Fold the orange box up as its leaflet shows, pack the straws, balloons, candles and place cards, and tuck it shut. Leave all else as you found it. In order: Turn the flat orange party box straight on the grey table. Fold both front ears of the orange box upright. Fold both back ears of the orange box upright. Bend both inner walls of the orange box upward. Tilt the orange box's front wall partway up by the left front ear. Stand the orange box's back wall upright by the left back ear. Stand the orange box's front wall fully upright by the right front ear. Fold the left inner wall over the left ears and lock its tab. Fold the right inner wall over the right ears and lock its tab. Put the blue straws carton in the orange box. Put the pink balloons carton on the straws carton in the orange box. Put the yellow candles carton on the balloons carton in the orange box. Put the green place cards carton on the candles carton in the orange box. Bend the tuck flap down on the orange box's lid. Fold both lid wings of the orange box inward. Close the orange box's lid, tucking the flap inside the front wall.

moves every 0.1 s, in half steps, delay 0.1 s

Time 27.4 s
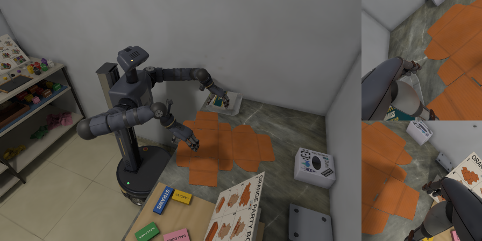C542 R497693425500600500597500475096t515488623i521606624m504606625r487607622l472604602e395659417 L548712522500600500403500525096t515512623i521394624m504394625r487393622l472396602e519701600

hold
R500498500 L500498500
R500490500e500490500 L500490500e500492500
R500480500e500480500 L500482500e500482500
R500472500e500472500 L500474500e500472500
R499466502e500466500 L497466501e500466500
R499458502e500460500 L499456502e500458500
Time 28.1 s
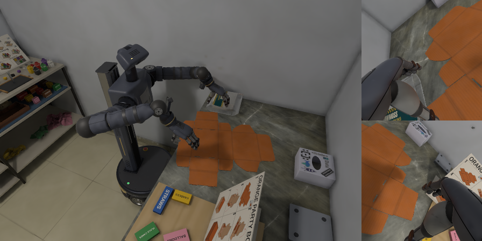C542 R497688425500600500597500475096t515488623i521606624m504606625r487607622l472604602e395653418 L549708522500600500403500525096t515512623i521394624m504394625r487393622l472396602e519696600

R500450500e499456502 L500450500e501452498
R500452500e499456502 L500452500e501454498
R500454500e500458500 L500454500e501458498
R500458500e500458500 L500458500e500458500
R500460500e500458500 L500460500e500458500
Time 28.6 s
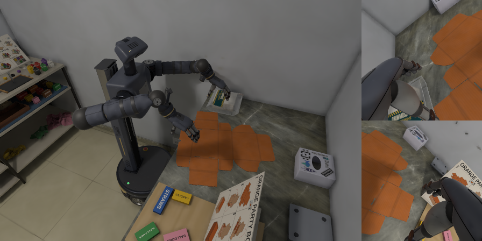C542 R497675425500600500597500475096t515488623i521606624m504606625r487607622l472604602e395641418 L549695522500600500403500525096t515512623i521394624m504394625r487393622l472396602e519683600

R499458502e500458500 L499458502e500458500
R499456502e500458500 L499456502e500458500
R497460501e500460500 L500458500e500460500
R498462499e498462499 L500462500e500462500
R500460500e500460500 L500460500e500460500
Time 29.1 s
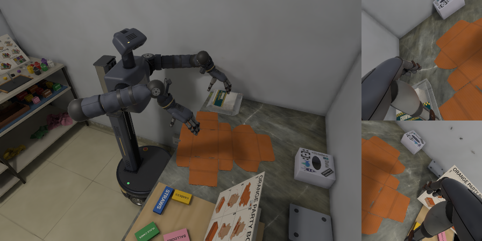C542 R497664425500600500597500475096t515488623i521606624m504606625r487607622l472604602e395630418 L548684522500600500403500525096t515512623i521394624m504394625r487393622l472396602e519672600

R500458500e500458500 L500460500e500460500
R500458500e500458500 L500458500e500458500
R500460500e500460500 L499460502e500458500
R500462500e500460500 L499460502e499460502
R500460500e500460500 L500460500e500460500
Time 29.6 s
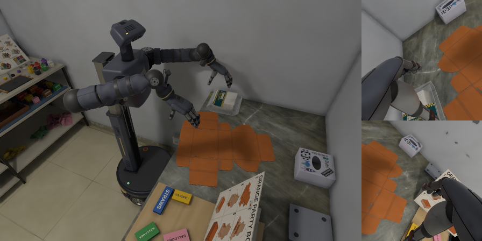C542 R497653425500600500597500475096t515488623i521606624m504606625r487607622l472604602e395619418 L548673522500600500403500525096t515512623i521394624m504394625r487393622l472396602e519661600

R499460502e500460500 L500460500e500460500
R499460502e500460500 L500460500e500460500
R500460500e500460500 L500460500e500460500
R500460500e500460500 L500460500e500462500
R500460500e500460500 L500460500e500460500
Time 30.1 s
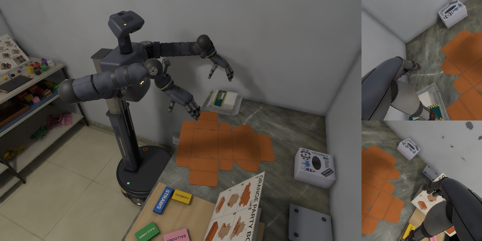C542 R497642425500600500597500475096t515488623i521606624m504606625r487607622l472604602e395608418 L549662522500600500403500525096t515512623i521394624m504394625r487393622l472396602e519650600

R500460500e500460500 L500460500e500460500
R500460500e500462500 L499462502e500462500
R499462502e500462500 L499462502e500464500
R499462502e500462500 L500462500e500462500
R500464500e501464498 L500464500e500462500
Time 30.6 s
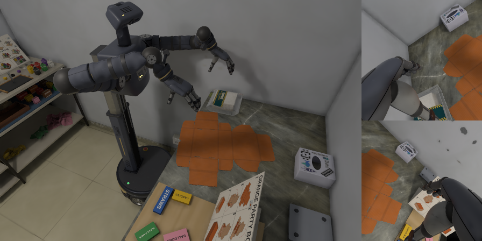C542 R497632425500600500597500475096t515488623i521606624m504606625r487607622l472604602e395597418 L549651522500600500403500525096t515512623i521394624m504394625r487393622l472396602e519640600

R500472500e499466496 L500472500e499466502
R500482500e499474497 L500482500e499476504
R500490500 L500490500
hold
L500498500
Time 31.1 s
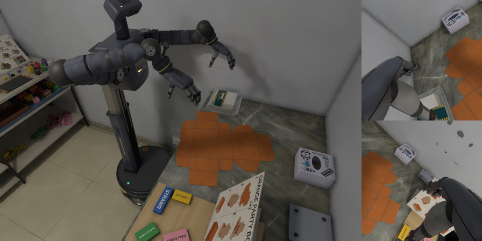C542 R497626425500600500597500475096t515488623i521606624m504606625r487607622l472604602e395592417 L549646522500600500403500525096t515512623i521394624m504394625r487393622l472396602e519635600

hold
hold
hold
B499500497
B496500489
B491500477
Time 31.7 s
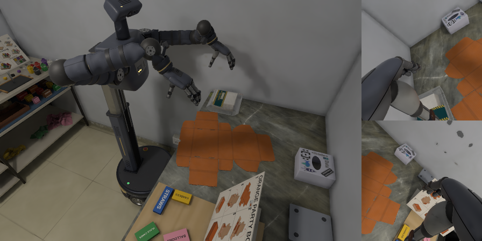C542 R496626424500600500597500474096t515488623i521606624m504606625r487607622l472604602e393592418 L548646522500600500403500525096t515512623i521394624m504394625r487393622l472396602e519635599

R494498498 L494496498 B487500466
B484501455
R490498499 L491496497 B480501446
B477501439
R496498501 L498498499 B474502433
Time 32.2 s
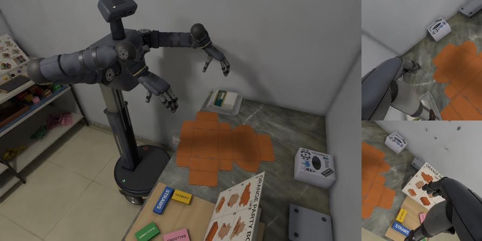C542 R467626414500600500591500459096t515488623i521606624m504606625r487607622l472604602e362592425 L534646502500600500408499540096t515512623i521394624m504394625r487393622l472396602e517635581

L499498502 B473502427
B471502425
B470502424
B470502421
B471502422
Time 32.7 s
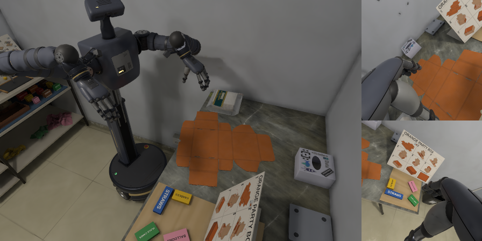C542 R413626408500600500576500435096t515488623i521606624m504606625r487607622l472604602e314592449 L502646473500600500423500564096t515512623i521394624m504394625r487393622l472396602e508634554

B472502426
R502500501 B474502431
B476502437
B479502445
B482501454
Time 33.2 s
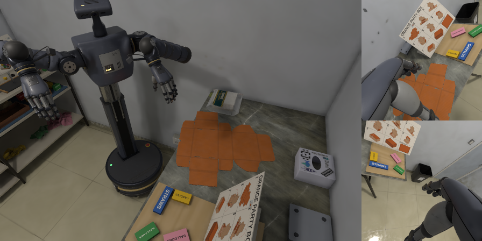C542 R363626416500600500557500418096t515488623i521606624m504606625r487607622l472604602e279593480 L466646456500600500443500582096t515512623i521394624m504394625r487393622l472396602e494634532

R506500500 B486501464
L506502500 B490501474
B494501484
R507500498 L508502501 B499501493
B507501498
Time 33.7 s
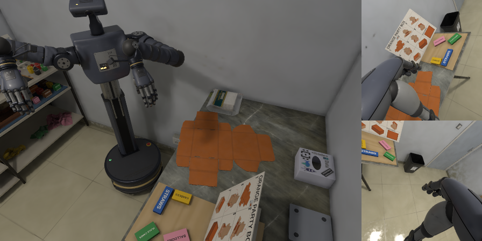C542 R344626424500600500548500412096t515488623i521606624m504606625r487607622l472604602e270592493 L450645452500600500452500588096t515512623i521394624m504394625r487393622l472396602e488635527

R505500497 B518501498
B529500494
L504504489 B539500490
B548500490
B555500491
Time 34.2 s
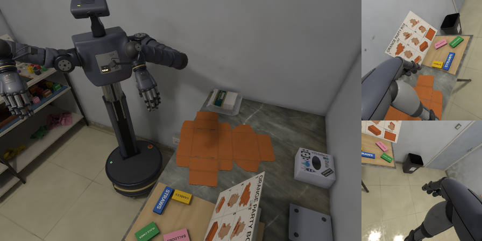C542 R350626412500600500547500412096t515488623i521606624m504606625r487607622l472604602e277592479 L457645440500600500453500588096t515512623i521394624m504394625r487393622l472396602e495635511

B560499489
B563499489
B565499490
B565499491
B563499491
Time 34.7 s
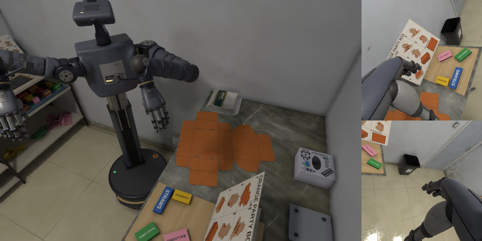C542 R361626382500600500544500410096t515488623i521606624m504606625r487607622l472604602e290592452 L468645407500600500456500590096t515512623i521394624m504394625r487393622l472396602e509634476

B558499493
B552499494
B544499495
B535500496
B525500498
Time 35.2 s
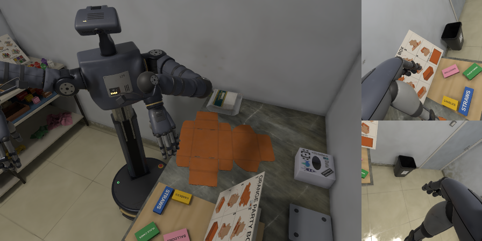C542 R369626357500600500542501409096t515488623i521606624m504606625r487607622l472604602e299592430 L477646378500600501458499591096t515512623i521394624m504394625r487393622l472396602e519634450

B514500499
B504500502
B499500511
B498500524
R503498503 L503500505 B497500537
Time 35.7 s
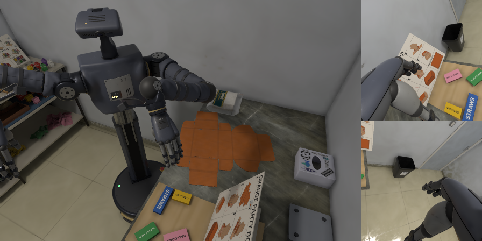C542 R372626353500600500543500410096t515488623i521606624m504606625r487607622l472604602e303592425 L480645376500600500457500590096t515512623i521394624m504394625r487393622l472396602e522634450

L509504499 B497500549
B497500558
R506500500 L506500502 B496499565
B495499571
B495499575
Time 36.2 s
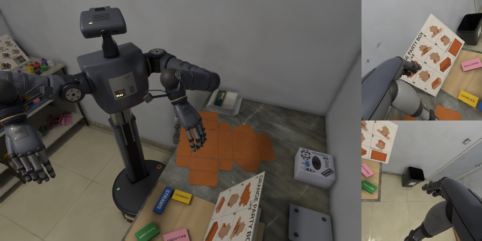C542 R404626350500600500560500420096t515488623i521606624m504606625r487607622l472604602e321592405 L504646395500600501439499579096t515512623i521394624m504394625r487393622l472396602e530635478

L499498504 B496499576
B496499576
B495499574
B495499570
B496499563
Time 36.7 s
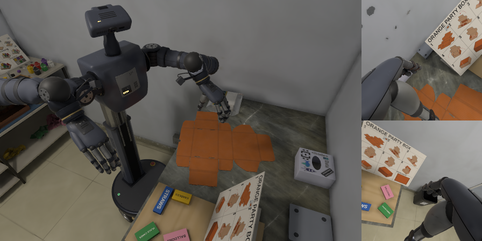C542 R445626357500600500580500441096t515488623i521606624m504606625r487607622l472604602e350592387 L529646429500600500419499559096t515512623i521394624m504394625r487393622l472396602e530635515

B497499554
L496498499 B498500543
B498500532
R497500495 B499500521
L497500495
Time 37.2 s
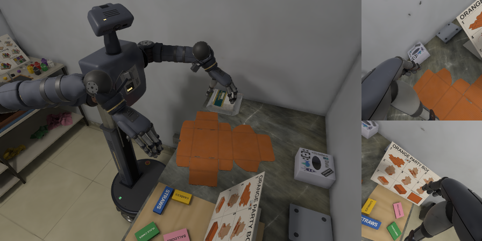C542 R468626367500600500589500455096t515488623i521606624m504606625r487607622l472604602e368592381 L539646452500600500410500544096t515512623i521394624m504394625r487393622l472396602e526635535

R494500498
hold
hold
hold
hold
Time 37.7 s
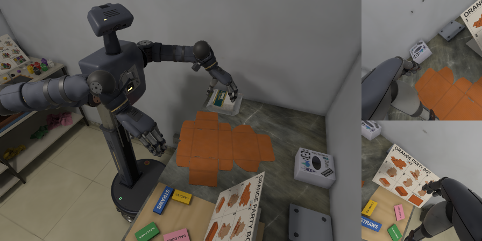C542 R468626367500600500590500456096t515488623i521606624m504606625r487607622l472604602e367592381 L539646452500600500410500544096t515512623i521394624m504394625r487393622l472396602e526635534

hold
Li499500500m500507500r500502500
Li497500500m500533494r500520501l501508504
Li495500500m501555473r501552487l503537506
Li495500500m502551457r502562457l507561486
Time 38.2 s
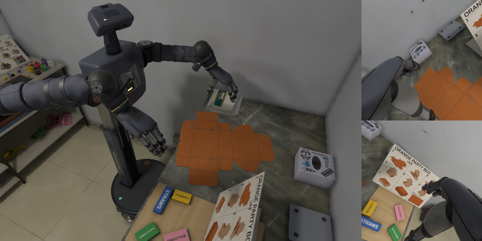C542 R468626367500600500590500456096t515488623i521606624m504606625r487607622l472604602e367592381 L539646452500600500410500544092t515512623i519394624m504416623r488406623l472401605e526635534

Lm502528461r502542447l506553460
Lr502514461l505527456
Lm500503492r501501487l501504474
Lm500500494r500500498l500500491
Lr500500498
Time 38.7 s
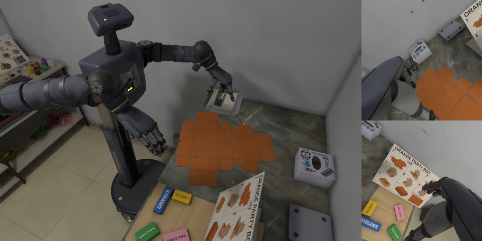C542 R469626367500600500590500456096t515488623i521606624m504606625r487607622l472604602e367592381 L539646452500600500410500544071t515512623i515395624m506457578r490460569l479461564e526635534

Lr500499497l500500498
Lr500500498l500500498
L499506502501502503500r500500498
L500516506501508504500r500500499l500500498
L500528513502512507500
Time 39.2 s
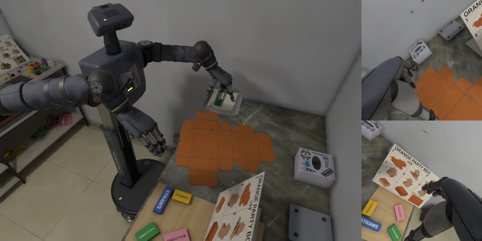C542 R469626367500600500590500456096t515488623i521606624m504606625r487607622l472604602e367592381 L539646453498600501411498545072t515512623i515395624m506456574r490460566l479461561e526636535

L499540516503518510500e500542519
L497550522504524514500e498554525
L495558528503528516500e496560537
L495566534501532515500e493562546
L493572540499534516500e488568553
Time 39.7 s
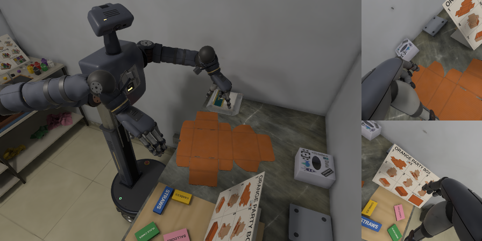C542 R469626367500600500590500456096t515488623i521606624m504606625r487607622l472604602e367592381 L537659458488599505423488562072t515512623i515395624m506456574r490460566l478461560e525650544

L488576547497536516500e481572555
L486578552496538513500e474574563
L483578557492540512500e467572571
L481578563489540509500e460568575
L479576569487538506500e452564579
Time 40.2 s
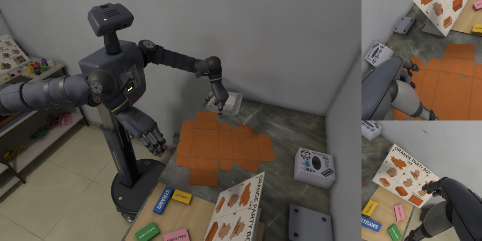C542 R469626367500600500590500456096t515488623i521606624m504606625r487607622l472604602e367592381 L533680472477597506452484586072t515512623i515395624m506456574r490460566l478461560e517669562

L476572570486538504500e448554579
L474566571485536499500e445544581
L472560571487534496500e443534580
L472554569485532493500e442524578
L471546566486530491500e443512574
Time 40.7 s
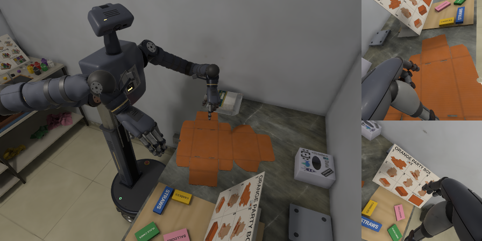C542 R469626367500600500590500456096t515488623i521606624m504606625r487607622l472604602e367592381 L526698491479598500483496599072t515512623i515395624m506456574r490460566l478461560e502680584

L471538562487528489500e445504568
L472532558489526488500e449496563
L474528552489524488500e455490557
L476522545491522489500e460488550
L479516537493518489500
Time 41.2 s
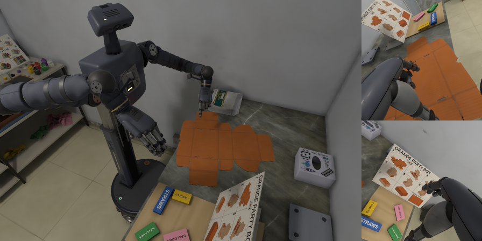C542 R469626367500600500590500456096t515488623i521606624m504606625r487607622l472604602e367592380 L519708506489599493508508599072t515512623i515395624m506456574r490460566l478461560e489679600

L482510530493516489500
L483508526495514490500
L487506519496512492500
L491506514497508495500
L496502507499504497500
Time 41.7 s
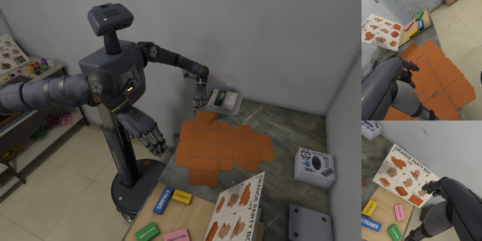C542 R468626367500600500590500456096t515488623i521606624m504606625r487607622l472604602e367592380 L515710513497599488522512597072t515512623i515395624m506456574r490460566l478461560e483675608

L497500503
hold
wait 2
Rm500499500
Ri498500500m500485500r500492501l500499501
Ri496500500m500453485r500462496l502480507
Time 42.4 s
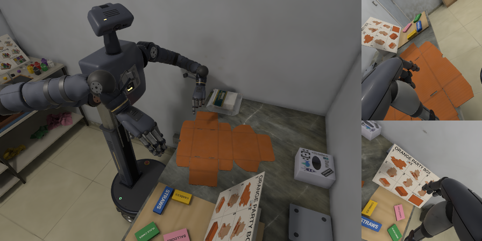C542 R469626367500600500590500456096t515488623i521606624m504602625r487605622l472604602e367592380 L515710514497599488523512597072t515512623i515395624m506456574r490460566l478461560e482675608

Ri495500500m501445465r502437471l505448498
Rm502458453r502447450l507438471
Ri498500500m502482464r502474451l505459452 L500500500
Rr501495473l502486462
Rl500500482
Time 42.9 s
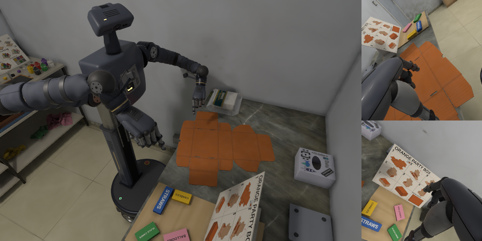C542 R469626367500600500590500456071t515488623i516605624m506544576r490540569l478538565e367592380 L515710514497599488523512597072t515512623i515395624m506456574r490460566l478461560e482675608

hold
Rr500500498
hold
Rr500501499 L500500500
hold
R497504495
R496510488503502497500
R492516480508504496500
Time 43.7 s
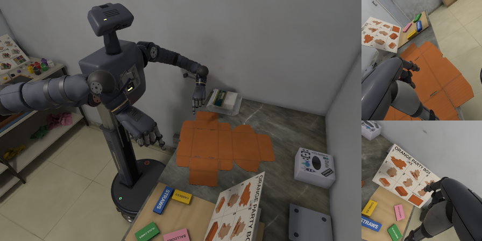C542 R468627367500600500590500456072t515488623i516606624m506543575r490540566l478538560e367594380 L515710514497599488523512597072t515512623i515395624m506456574r490460566l478461560e482675608

R486526472510506495500
R484538465513508494500e481542487
R483550463517508493500e480552485
R485560463520508492500e481566481
R489574465520508492500e486580478
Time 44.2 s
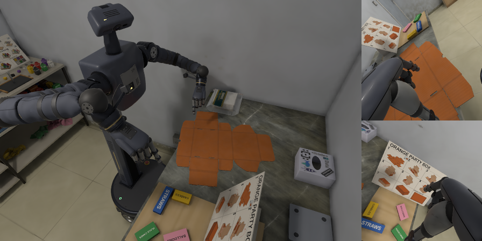C542 R465636359506599513587501450072t515488623i515606624m506543575r490540566l478538560e362607376 L515710514497599488523512597072t515512623i515395624m506456574r490460566l478461560e482675608

R495588471524508491500e490590480
R505600480526506492500e500594481
R515608492526502492500
R526616505522496493500e515608486
R538618517513488494500e531610489
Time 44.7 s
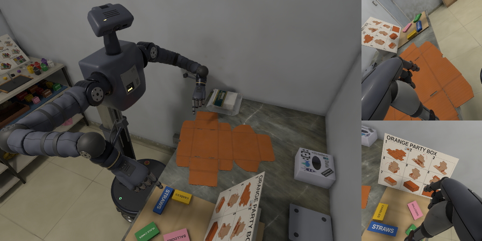C542 R466662354515593535585506447072t515488623i515606624m506543575r490540566l478538560e363634371 L515710514497599488523512597072t515512623i515395624m506456574r490460566l478461560e483675608

R552620528504480495500e544608494
R565616539493472496500e558606498
R577610554485466495500e571598503
R588598570481462494500e582590509
R598586586479458493500e590578514
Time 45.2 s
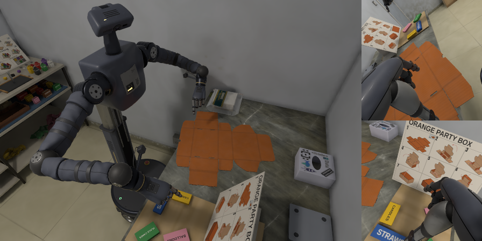C542 R483694365510593535595501469072t515488623i515606624m506543575r490540566l478538560e380662371 L515710514497599488523512597072t515512623i515395624m506456574r490460566l478461560e483675608

R600572597475456492500e597566518
R601556606473454491500e600556523
R597540611472454490500e601544526
R592528614470454488500e598532529
R585516609470456488500e591522531
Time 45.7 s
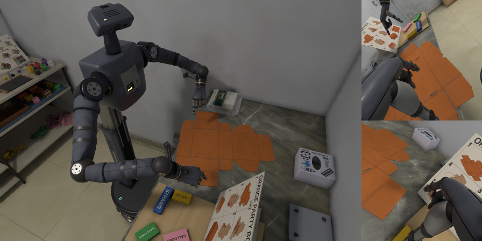C542 R510710392506599516599492513072t515488623i515606624m506543575r490540566l478538560e407676377 L515710514497599488523512597072t515512623i515395624m506456574r490460566l478461560e483675608

R575506603471460486500e585512531
R565500596473464487500e574506529
R553498586477468488500e564502528
R543494572480472489500
R532492555484478490500
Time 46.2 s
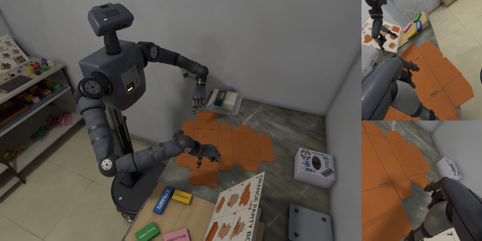C542 R528712417515599494587489549072t515488623i515606624m506543575r490540566l478538560e427677385 L515710514497599488523512597072t515512623i515395624m506456574r490460566l478461560e482675608

R522494541487484494500
R513496525491492495500
hold
R499500502500498500500
hold
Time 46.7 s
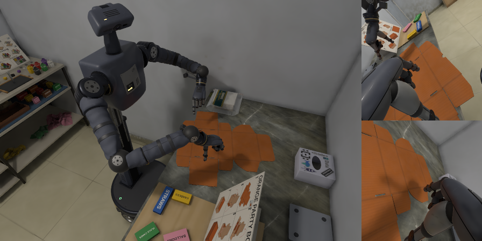C542 R533710425521597487581490558072t515488623i515606624m506543575r490540566l478538560e431677388 L515710514497599488523512597072t515512623i515395624m506456574r490460566l478461560e482675608

hold
hold
R536508493497512497500t500505501i500495501 L486532504500498500500t500495502i500511502
R568518485492522493500t500512501i500489501 L472566507500496500500t500488501i500518498
R574536487492522491500t500512501i500488501 L477584507i500516496
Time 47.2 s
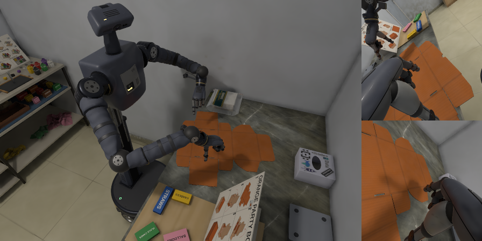C542 R538712423521597485583490554067t515491624i516602625m506543575r490540566l478538560e436678392 L512715514497599488522512597066t515510624i515401625m506456574r490460566l478461560e479676609

R563554490494518494500t500511499i500486494 L490588503t500489499i500512488
R545574492493512496500t500510493i500487487 L497590501t500490494i501510485
R529582495496508494500t500513485i500487483 L498582499t500488487i500504492
R514588496t501511484i500497492 L498550499t501489484i501503494
R504584499499504497500t500504491i500498495 L498516499t500491495i500504497
